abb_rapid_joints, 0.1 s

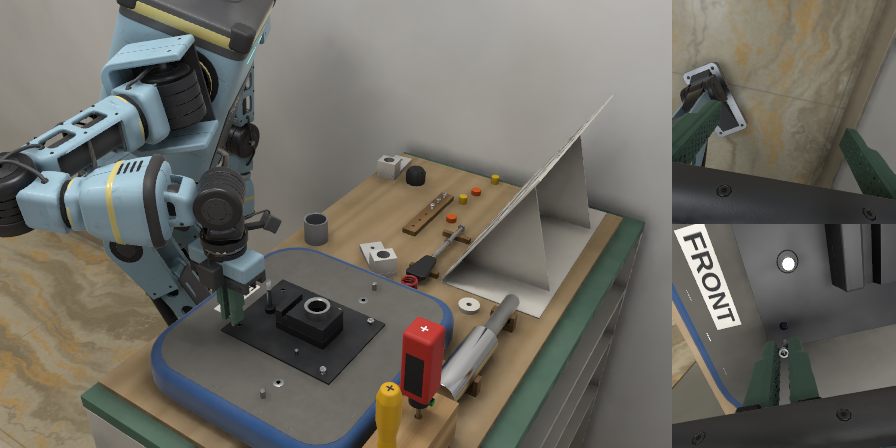R joints 122 125 -101 131 -96 92 -53, 193 -538 946, 0 1 -100, 86 -51 -1, 9. L joints 21 10 -118 23 -4 -17 92, -24 279 340, -4 9 -100, 50 87 6, 110. Torso joints 447. Base. Camera 417 -1365 1648, -6 84 -54, 100 7 0
T_ROB_R: MoveAbsJ [121.7,125.4,-100.9,130.6,-95.6,91.8,-53.3], vmax, fine, tool0;
T_ROB_R: g_MoveTo 9.5;
T_ROB_L: MoveAbsJ [21.0,10.4,-118.1,22.6,-3.5,-17.3,91.5], vmax, fine, tool0;
T_ROB_L: g_MoveTo 110.0;
Set_torso [447.2];
Set_base [0.0,0.0,0.0];

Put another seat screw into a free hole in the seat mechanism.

T_ROB_R: MoveAbsJ [121.5,124.2,-101.4,130.4,-95.4,91.8,-52.3], vmax, fine, tool0;
T_ROB_R: g_MoveTo 0.0;
T_ROB_L: MoveAbsJ [21.0,10.4,-118.1,22.6,-3.4,-17.3,91.5], vmax, fine, tool0;
Set_base [-0.1,0.0,0.0];
